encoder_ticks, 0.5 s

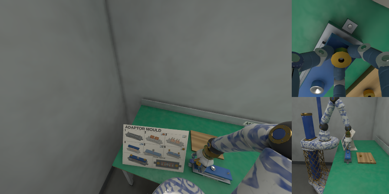R joints 16 26 16 137 -22 19 7, 369 -7 78, 0 0 -100, 97 22 0, 24, tips 0 -19 146, 18 10 146, -18 9 147. Torso joints 577. Base. Camera 15 191 812, 68 37 -63, 48 -88 0
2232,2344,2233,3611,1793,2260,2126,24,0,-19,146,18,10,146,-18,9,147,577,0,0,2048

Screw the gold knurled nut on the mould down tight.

2205,2342,2201,3608,1850,2259,2228,33,0,-23,146,22,12,146,-23,10,146,577,0,0,2048
